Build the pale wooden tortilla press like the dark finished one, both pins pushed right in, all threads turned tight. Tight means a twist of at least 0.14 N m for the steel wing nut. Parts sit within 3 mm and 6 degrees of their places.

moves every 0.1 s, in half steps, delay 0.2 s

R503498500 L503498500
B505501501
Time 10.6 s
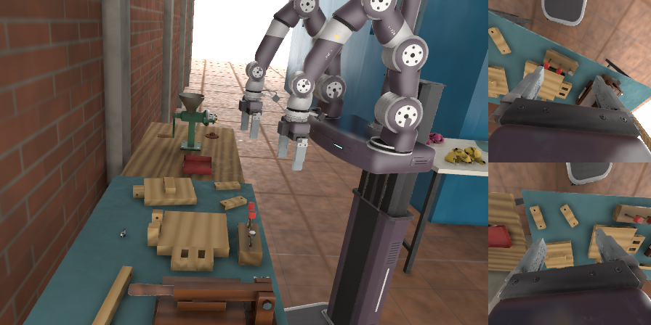C521 R514596579499600500532500405094e550479586 L543593501500600500532500405094e583478502

B517502504
B531504508
B542505510
B546506511
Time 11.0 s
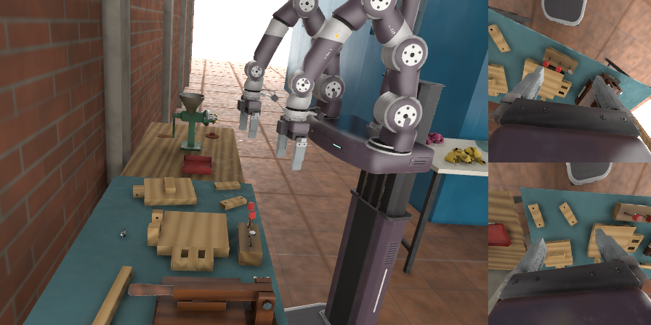C521 R510595575499600500534500406094e543479582 L539592498499600500533500406094e577478498

B544505510
B534504508
B518502504
hold
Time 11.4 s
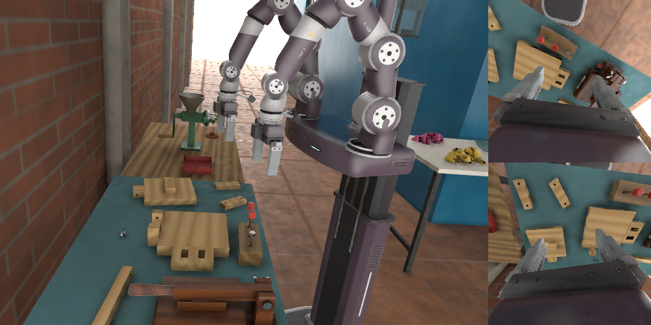C521 R488597562500600500536500407094e525479571 L520593486500600501536501407094e562478489

hold
hold
hold
hold
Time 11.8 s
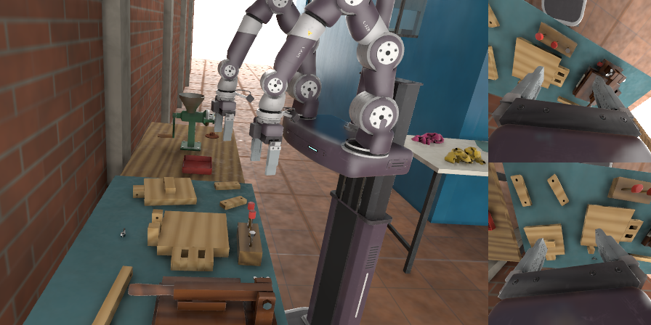C521 R491596563499600500536500407094e525479571 L523592487499600500536500407094e561478489

hold
hold
hold
hold
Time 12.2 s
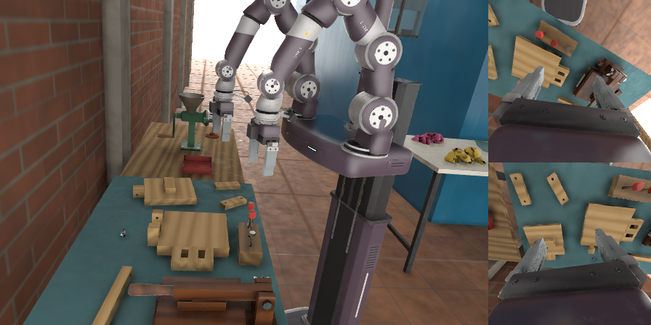C521 R489596562500600500537500407094e524479571 L521593486500600501536500407094e561478489

hold
R492508504500494500472 L492504497500498507460
R481520508500484500500 L482508494499496514460
R467538518500470500500 L469510492498494526460
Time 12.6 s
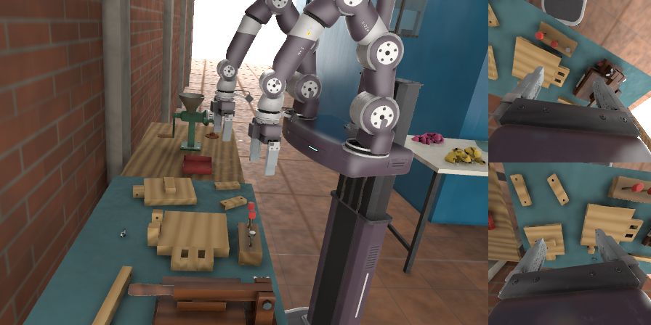C521 R489597563499600500538500408080e523480571 L521593486497600500537501407090e561478489

R452556527500458500500 L457512488496494542485
R439570534500448503500 L446508485495494554500
R431578538500440503500 L443502482495494556500
R428582539502436501500 L449498482498492556500
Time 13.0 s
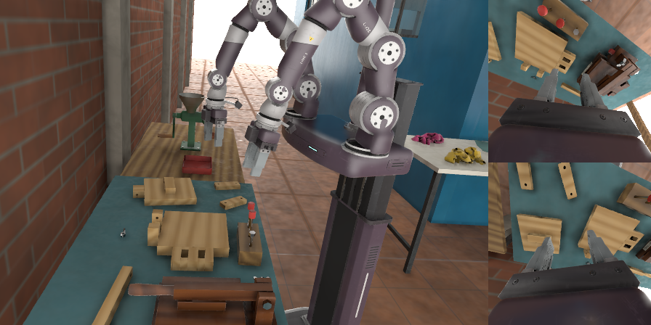C521 R480607567500600500560500420066e514486572 L513596484475597498539508408044e561479488

R427584540500436503500 L459498484502490551500
R429582542500436503500 L482512494515484536500
R430582540500436503500 L504530505532478521500
R428584539500436503500 L524548518550472503500
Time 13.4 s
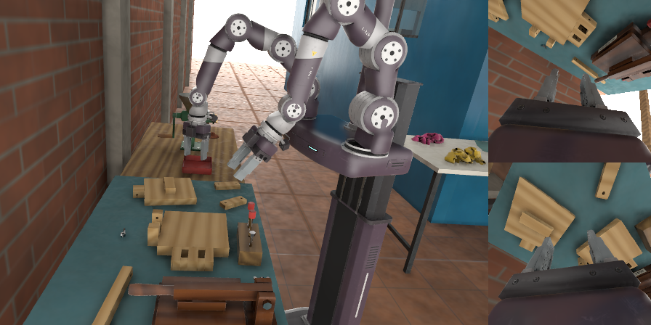C521 R462628577501600500593499462066e493508578 L502597480439579496541527413044e557485485

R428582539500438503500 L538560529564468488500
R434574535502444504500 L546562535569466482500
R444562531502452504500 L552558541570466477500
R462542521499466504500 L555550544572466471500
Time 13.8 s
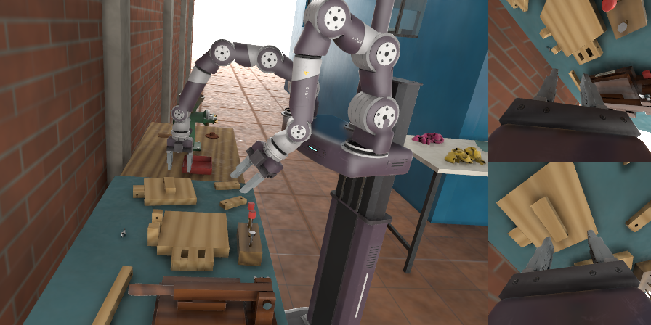C521 R446646585501600500600499508066e484530584 L509610486442580516561556444044e547495477

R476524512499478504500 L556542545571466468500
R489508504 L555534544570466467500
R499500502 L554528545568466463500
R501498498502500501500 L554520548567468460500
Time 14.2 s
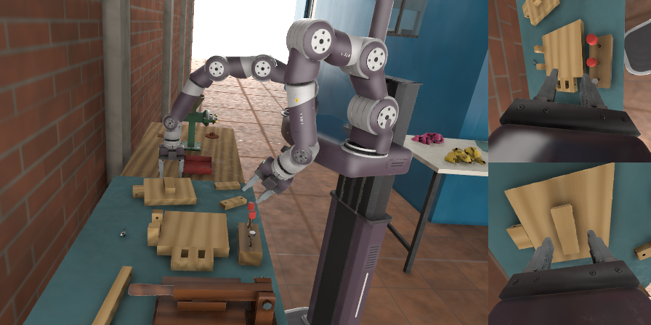C521 R440653589500600500597500526066e482539586 L519620494451577540581557489044e540505468

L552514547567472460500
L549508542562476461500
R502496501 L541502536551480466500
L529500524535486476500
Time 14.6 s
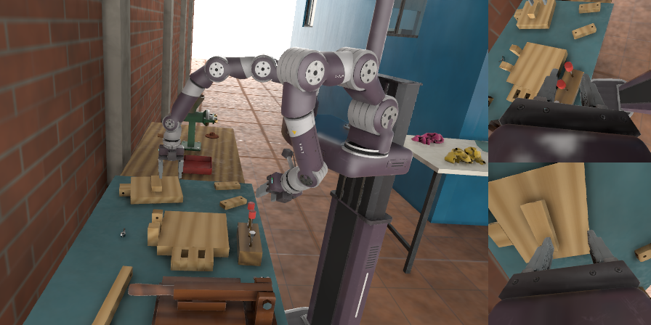C521 R440653588499600500597501526066e482540586 L532625505461561568592520535044e536525452

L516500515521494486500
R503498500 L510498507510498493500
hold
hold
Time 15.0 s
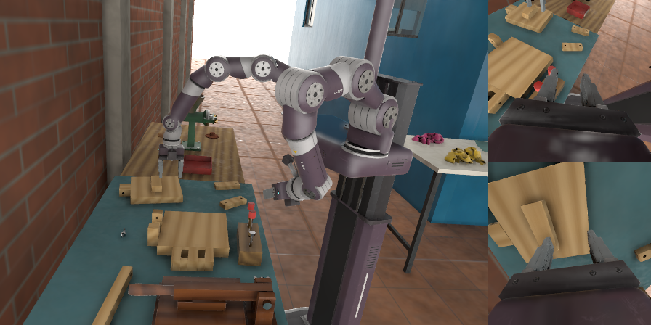C521 R440653589499600500597501526066e482540586 L536625509463553577590500543044e536532448

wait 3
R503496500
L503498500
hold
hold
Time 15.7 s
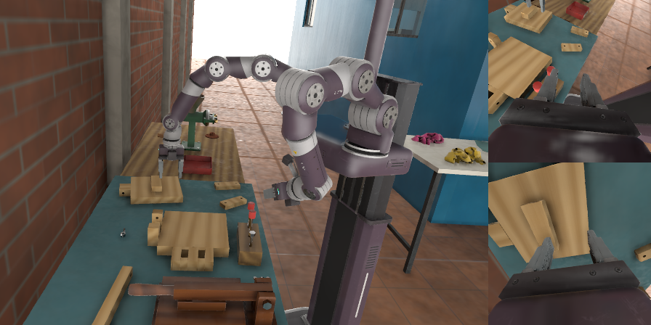C521 R440652589499600500597501526066e482539586 L536625509463553577590500543044e536531448

R493498500
R477498500
R456498502
R443500502499498502500
R449508502
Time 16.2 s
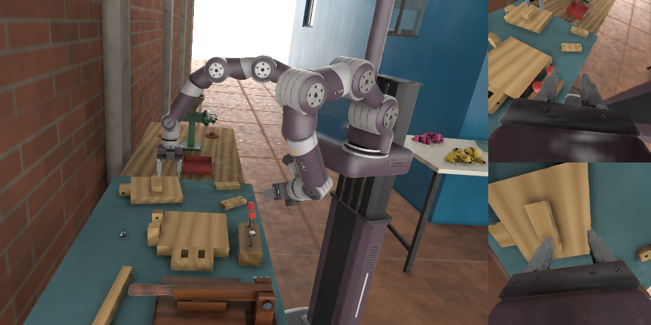C521 R436652589499600500597501526066e481544586 L536625509463553577590500543044e536531448

R463518502
R482528501
R496534499
R501532498
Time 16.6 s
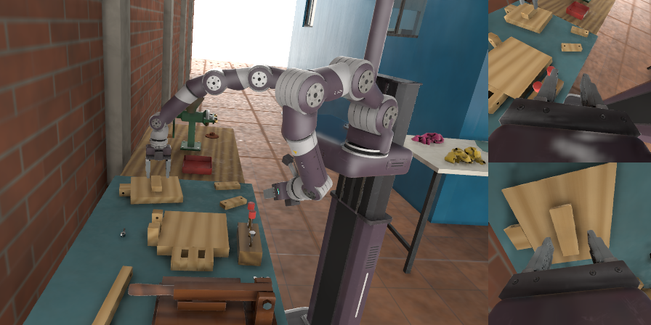C521 R426656589499600500596501527066e481557586 L536625509463553576590500543044e536531448

R503526500
R503516500
R503510500
hold
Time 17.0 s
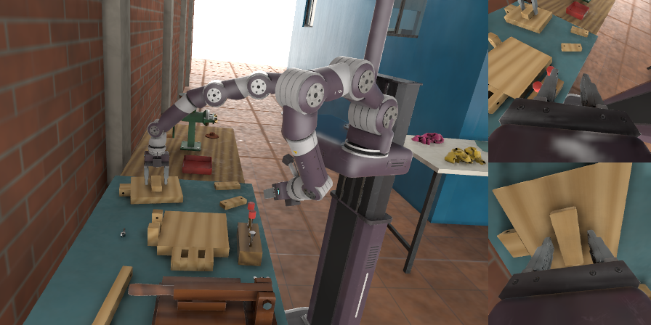C521 R426662589499600500596501527066e482564586 L536625509463553577590500543044e536531448

hold
hold
R503498500500500500460
R503498500500500500460
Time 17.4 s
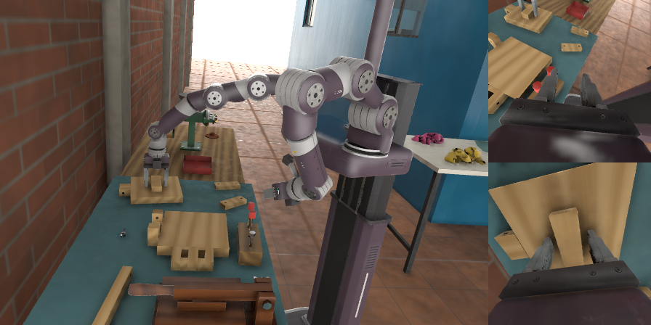C521 R425663589499600500596501527066e482565586 L536625509463553577590500543044e536531448

R503496500500500500460
R502496501500500500461
hold
hold
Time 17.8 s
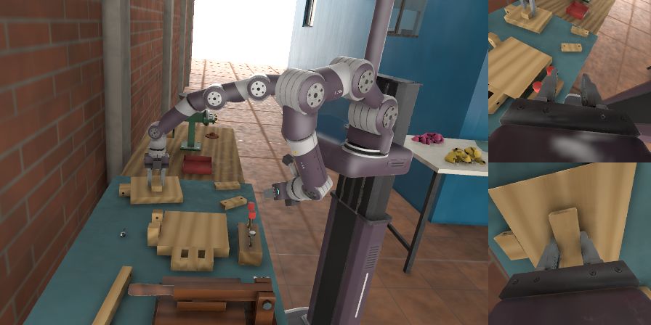C521 R426664589499600500596501527040e482565586 L536625509463553577590500543044e536531448

hold
hold
R503488500
R504480498
R508462489
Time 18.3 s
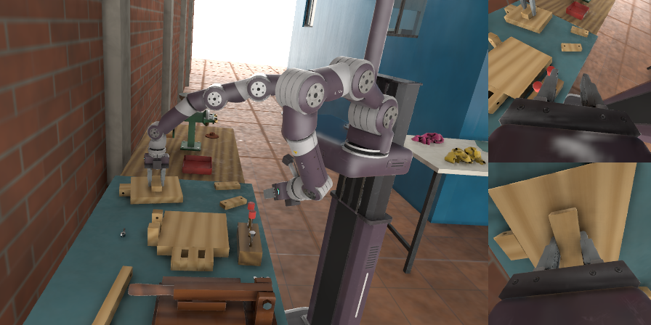C521 R426664589499600500596501527040e482565586 L536625509463553577590500543044e536531448

R516446475
R528430456500502500500
R541430438500504500500
R550440427500506500500
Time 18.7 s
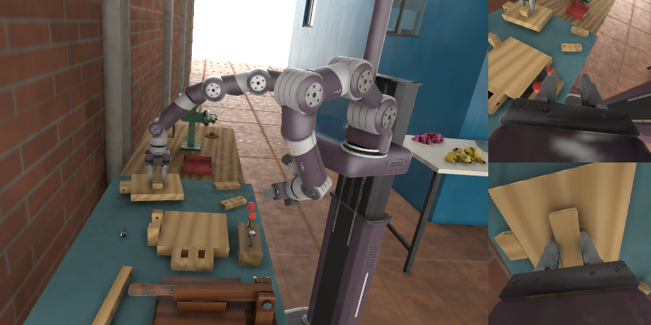C521 R428657586499600500596501526040e481550583 L535625510463553577590500543044e536531448

R557450420
R558454416498504499500
R557458413498506499500
R557464413500506497500
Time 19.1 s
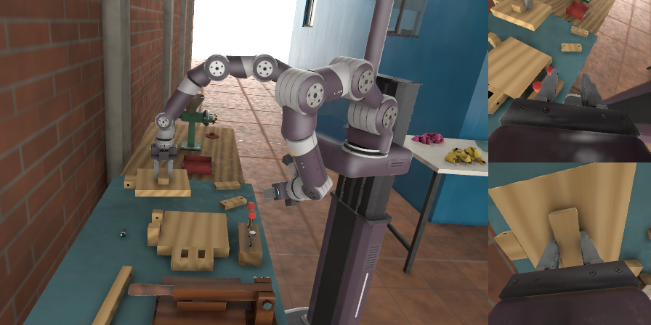C521 R439646569498600500597502523040e484532572 L536625509463553577590500543044e536531448

R559470412501504498500
R559476412500504500500
R560482413500504500500
R561490411500506500500
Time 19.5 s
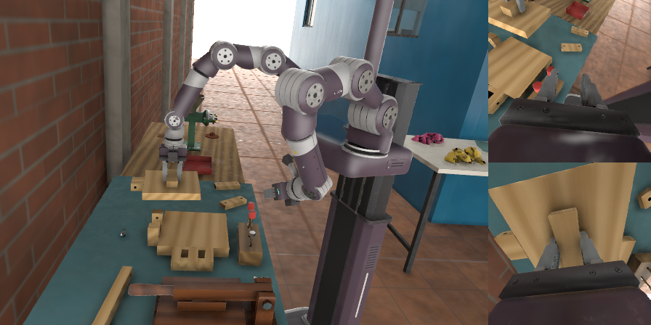C521 R451640550499600500598501518040e489523559 L536625509463553577590500543044e536531448

R559496412498506499500
R559502412498504499500
R557508413499504502500
R553512422500504500500
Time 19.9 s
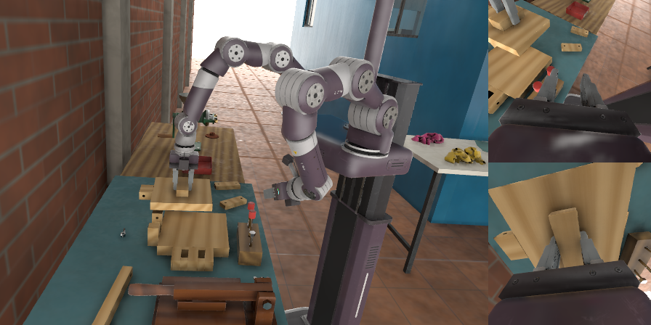C521 R464639531499600500599501513040e496522545 L536625509463553577590500543044e536531448

R545512436500504500500
R531508456
R520504473
R510498487
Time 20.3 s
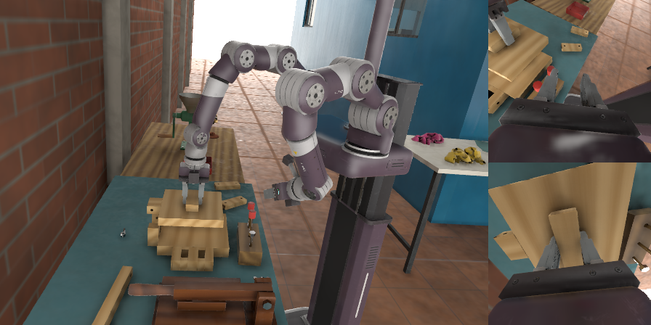C521 R474643515499600500600501510040e501525535 L536625509463553577590500543044e536531448

hold
hold
hold
hold
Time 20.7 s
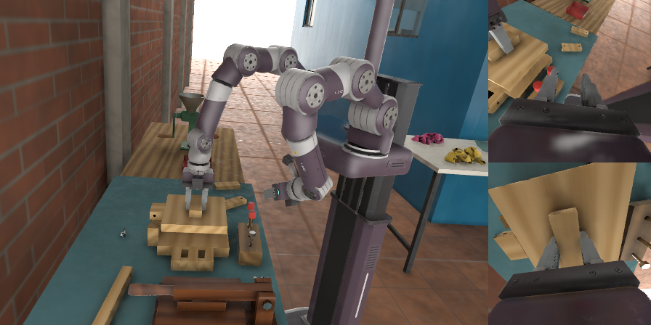C521 R476644512499600500600501510040e502526533 L536625509463553577590500543044e536531448

hold
hold
R500494503
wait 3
R502494501
R503498502
R504502501
R504506501499502502500
R502508501
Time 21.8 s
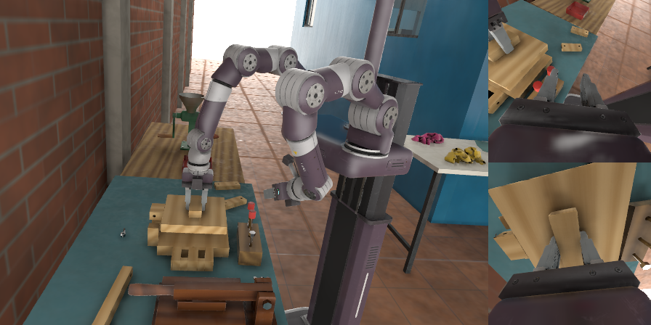C521 R476645512499600500600501510040e502527533 L536625509463553577590500543044e536531448

R502508501
R502504501
R503502502
hold
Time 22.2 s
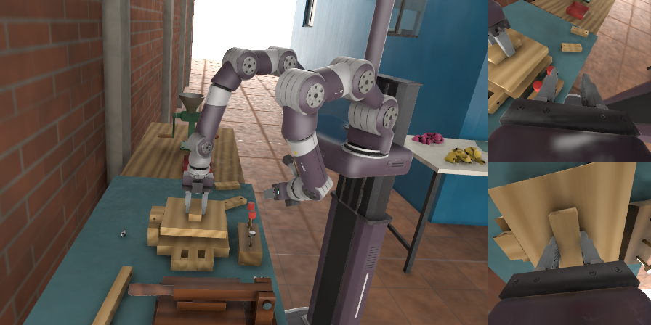C521 R476648512497600500600503509040e502529533 L536625509463553577590500543044e536531448

hold
R503496502
R503492502
R503486502501500496500
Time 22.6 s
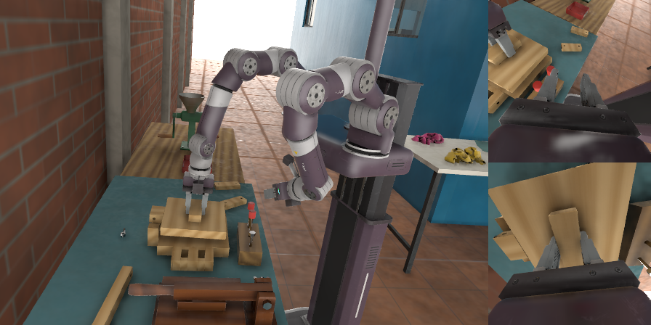C521 R476648512496600500600504509040e502529533 L536625509463553577590500543044e536531448

R503480502
R500478500
R502482501
hold
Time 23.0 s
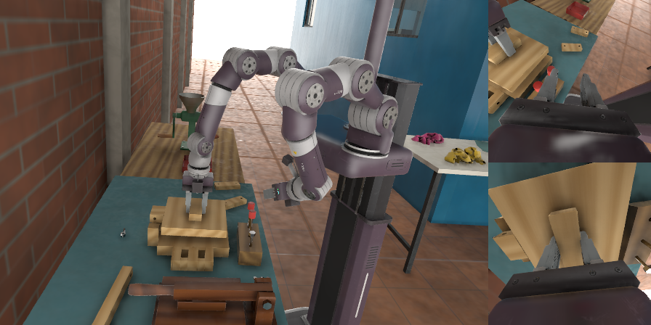C521 R476647512499600500600501509040e502527533 L536625509463553577590500543044e536531448

hold
R500492500
hold
hold
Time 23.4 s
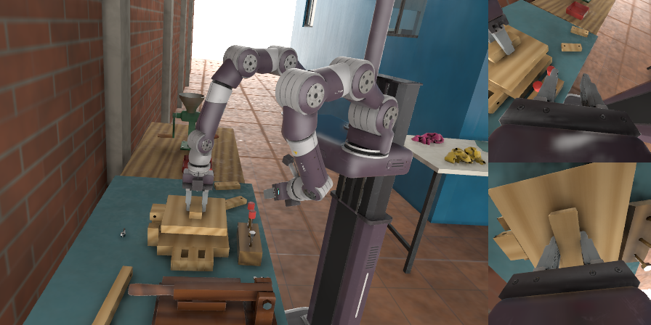C521 R476646512499600500600501509040e502527533 L536625509463553577590500543044e536531448

hold
R503496502
R504498501498498499500
R503502500
R502506501
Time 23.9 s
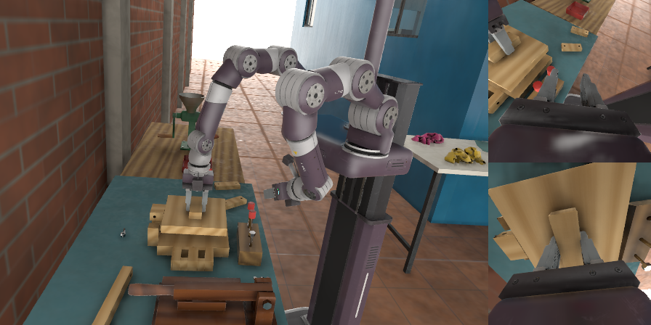C521 R476646512499600500600501510040e502527533 L536625509463553577590500543044e536531448

R502506501
R502502501
hold
hold
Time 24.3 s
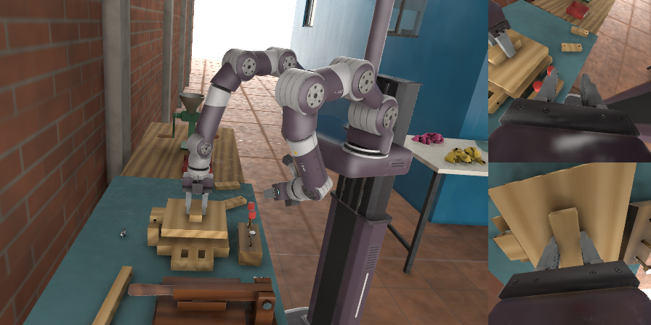C521 R476649512500600500600500510040e501530533 L536625509463553577590500543044e536531448

hold
R502498501
R502504501
R500512503
R500516503
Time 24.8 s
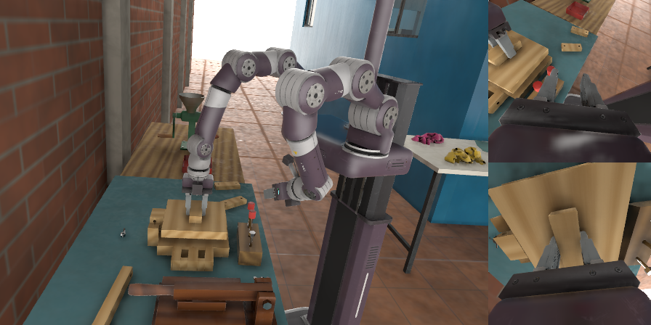C521 R476650512500600500600500510040e501531533 L536625509463553577590500543044e536531448

R500516503
R502510501
R503506502499500502500
hold
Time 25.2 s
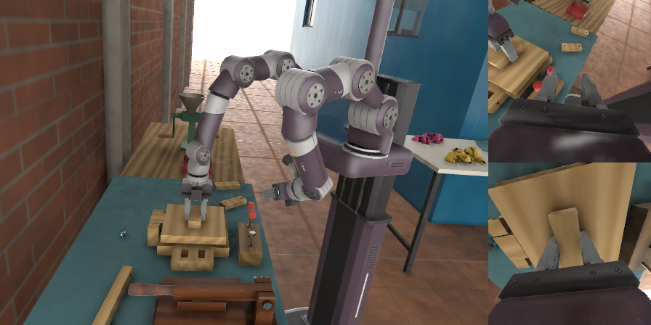C521 R476655512500600500600500510040e500535532 L536625509463553577590500543044e536531448

R502498501
hold
hold
R502494501
hold
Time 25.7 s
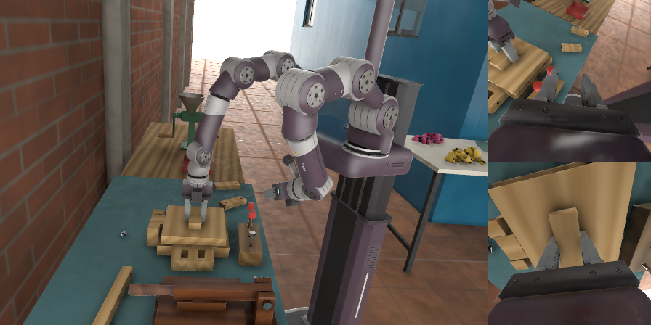C521 R476655512499600499600501510040e500536532 L536625509463553577590500543044e536531448

hold
hold
R502492501
hold
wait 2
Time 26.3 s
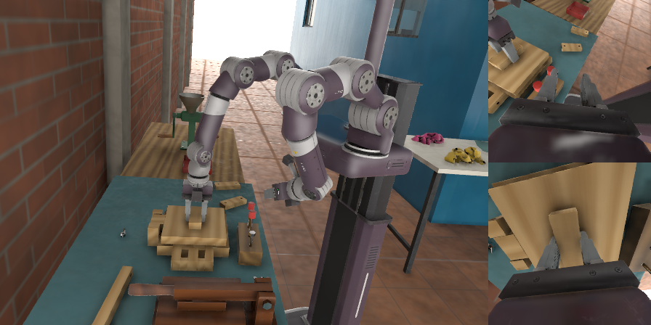C521 R476655512499600499600501510040e500535532 L536625509463553577590500543044e536531448

R502498501500500500518
hold
hold
L502500501
hold
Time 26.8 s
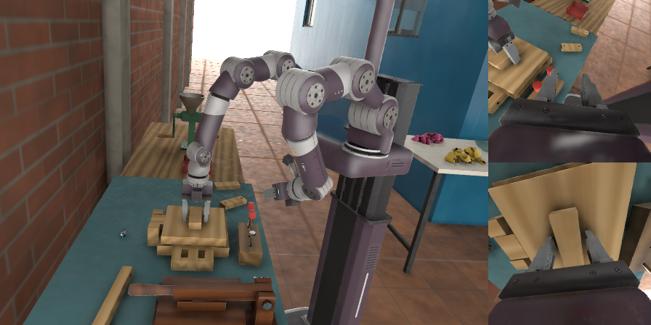C521 R476655512499600499600501510058e500535532 L536625509463553577590500543044e536531448

R500498503
R500492503
R500476503
R502462501
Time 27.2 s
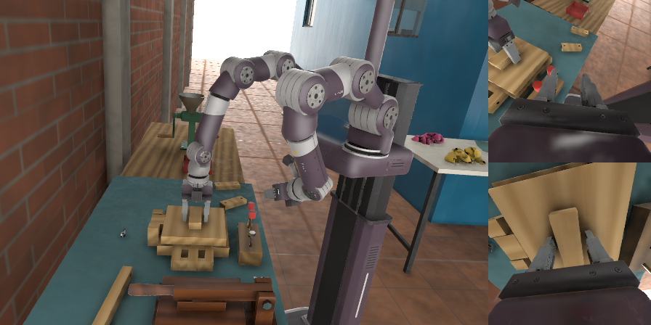C521 R476655512499600499600501510058e500535532 L536625509463553577590500543044e536532448

R502454501
R502454501
R500466503
R500480503
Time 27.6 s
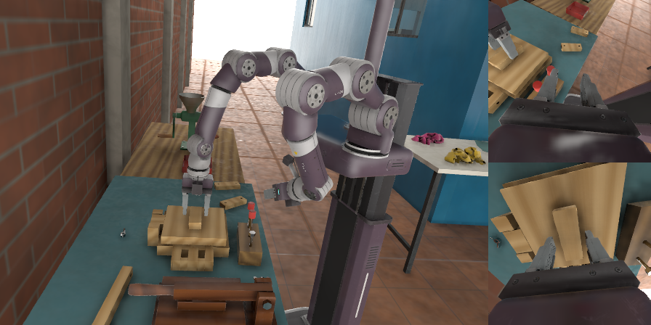C521 R476647512499600499600501510058e502527533 L536625509463553577590500543044e536532448

R500490500
R502496501
hold
hold
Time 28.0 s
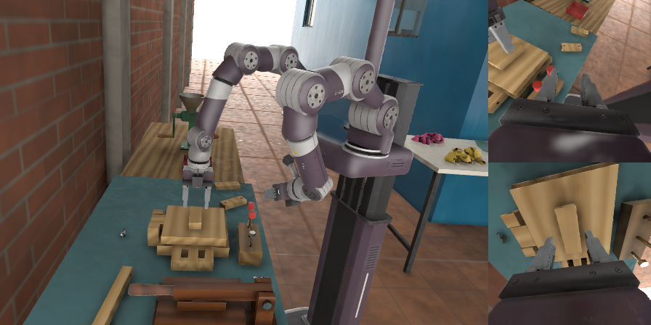C521 R476643512499600499600501510058e502525534 L536625509463553577590500543044e536532448

B501501500
R502498501 B510504499
B524509498
B534513498
B534514498
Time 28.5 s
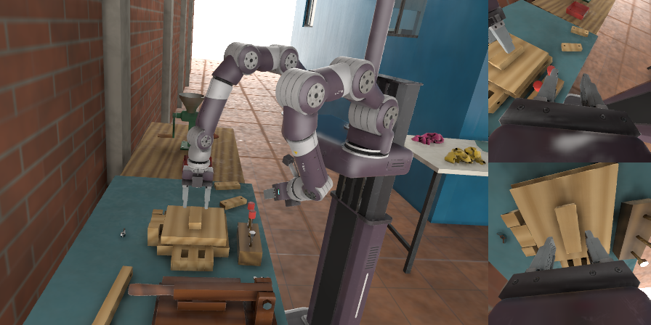C521 R474642511499600499600501510058e498525530 L535624508463553576590501543044e532532444

B526511498
B512505499
hold
hold
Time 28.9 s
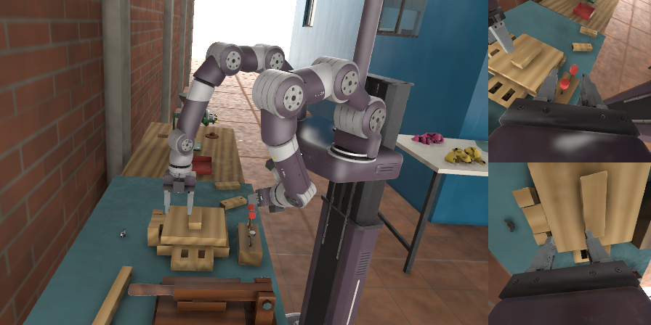C521 R461644499500600500600500509058e490524523 L521625496464552577591500542044e523532436

hold
hold
hold
hold
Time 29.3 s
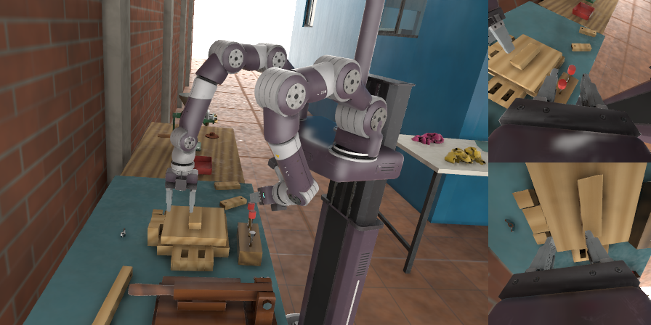C521 R464642502499600499600501509058e490525523 L525624499464553577591501542044e523532437

hold
hold
hold
R506498492500500500481
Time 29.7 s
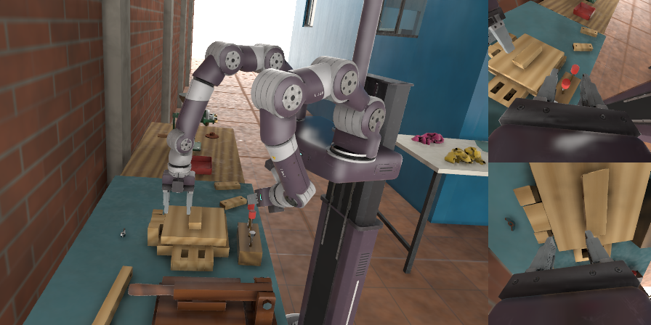C521 R463643501499600499600501509058e490525523 L523625498464553577591500542044e523532437

R513498480
R526502462
R538510446
R545522434
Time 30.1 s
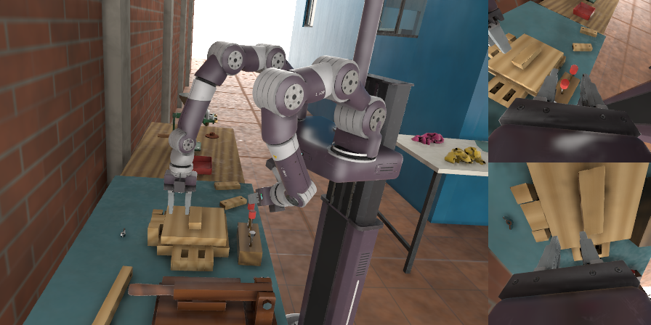C521 R465643498499600499600501509039e492525520 L523625498464553577591500542044e523532437

R547534430
R542542437
R536544449499500502500
R524532468
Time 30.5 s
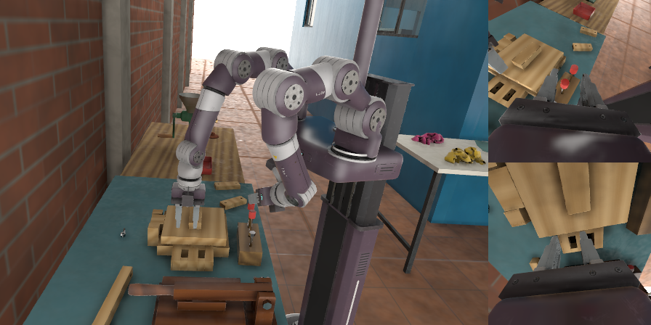C521 R475649483499600500600501509039e499534510 L524625498464553577591500542044e523532437

R513520482
R505508494
R504502501
R502498501
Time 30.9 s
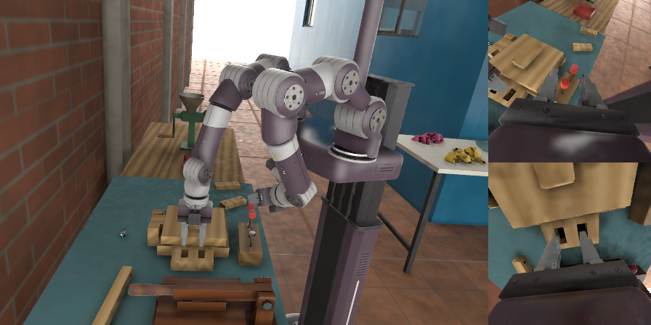C521 R479656476499600500600501509039e502539506 L523625498464553577591500542044e523532437

hold
hold
R502502501
R502508501500498500500
R502514501
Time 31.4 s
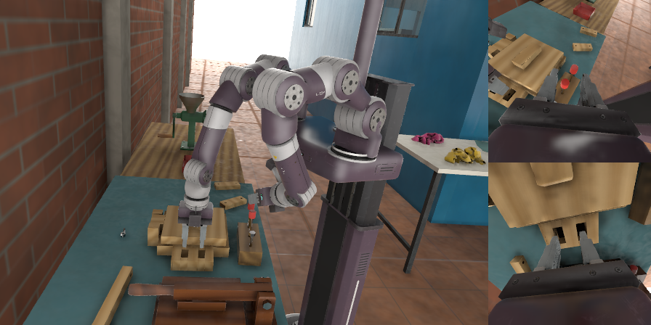C521 R479656476499600500600501509039e502540506 L523625498464553577591500542044e523532437

R502520501
R503528502
R502532501
R502530501
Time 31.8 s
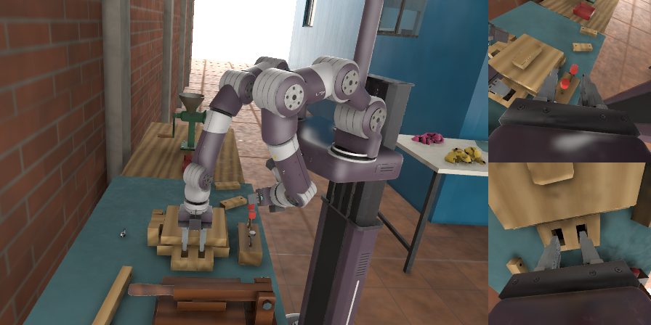C521 R480660476499600500600501510039e502545506 L523625498464553577591500542044e523532437

R503526502
R502518504
R500510503
hold
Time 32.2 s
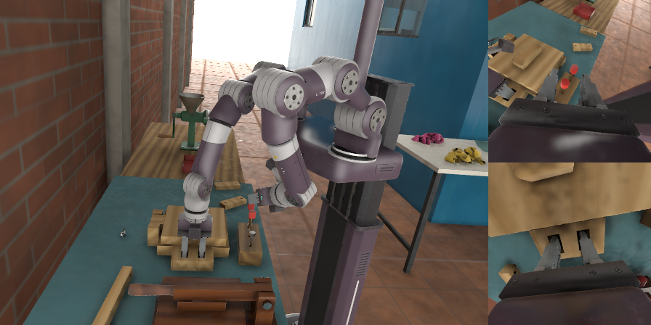C521 R480667476499600500600501510039e502550506 L523625498464553577591500542044e523532437

hold
hold
hold
R502498501500500500461
hold
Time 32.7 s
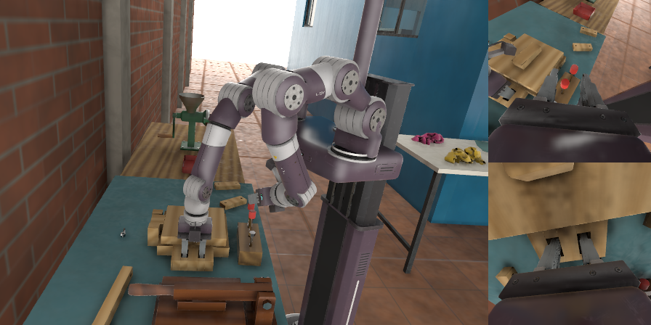C521 R480668476499600500600501510039e502551506 L523625498464553577591500542044e523532437

R500498503
hold
hold
hold
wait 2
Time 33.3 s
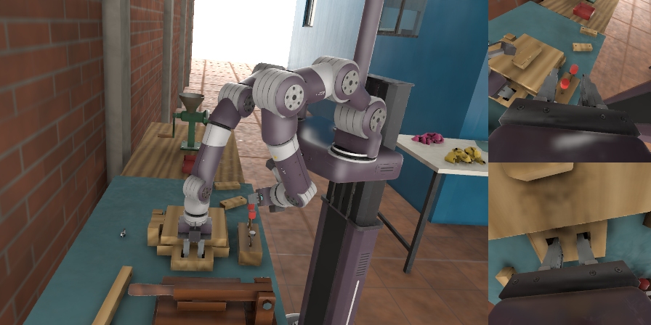C521 R480668476499600500600501510029e502551506 L523625498464553577591500542044e523532437

hold
R499498504
hold
R499498504500500500500
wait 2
R496498505500502500500
R488498506500504500500
R477498510500508500500
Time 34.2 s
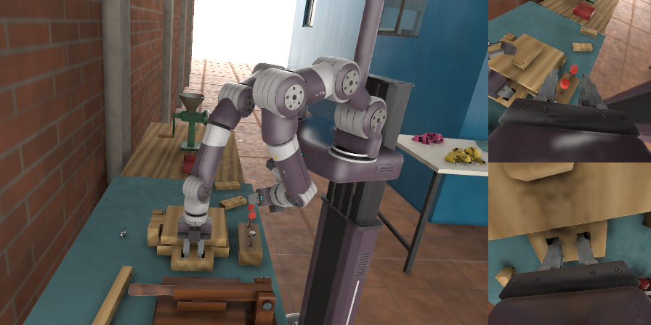C521 R480668476499600500600501510029e501551506 L523625498464553577591500542044e523532437

R466498512500514500500
R458496516499516502500
R454494518499518502500
R453494520500520500500
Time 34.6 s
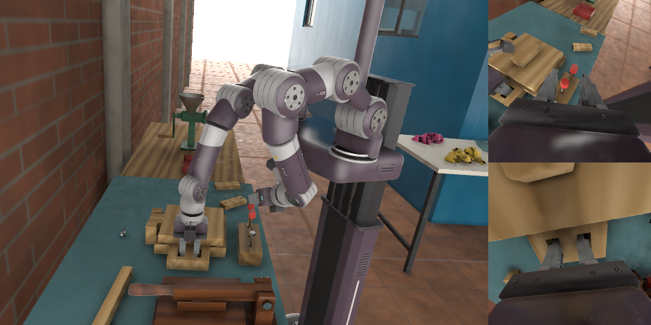C521 R475668477499600500600501503029e498553508 L524625498464553577591500542044e523532437

R454494521500520500500
R455492524500520500500
R456492525500520500500
R458492526500520500500
